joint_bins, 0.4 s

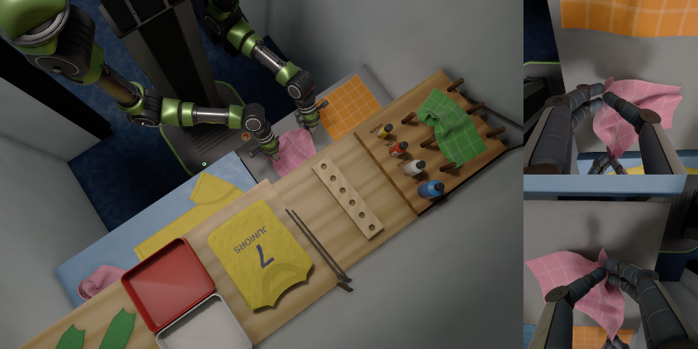R joints -53 2 86 147 61 56, 396 103 56, 3 1 -100, -99 -11 -3, 0, tips 0 -14 143, 12 -1 145, -12 2 144. L joints 14 -21 108 16 -48 156, 398 277 65, 4 0 -100, 100 -6 4, 0, tips 0 -2 143, 12 -17 146, -12 -17 146. Torso joints 679. Base. Camera 664 -109 1376, -16 10 -98, 57 82 0

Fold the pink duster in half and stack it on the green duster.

117 120 157 118 159 140 0 128 128 128 128 126 128 128 128 128 135 119 154 132 113 125 0 128 128 128 128 128 128 128 128 128 128 128 128 128
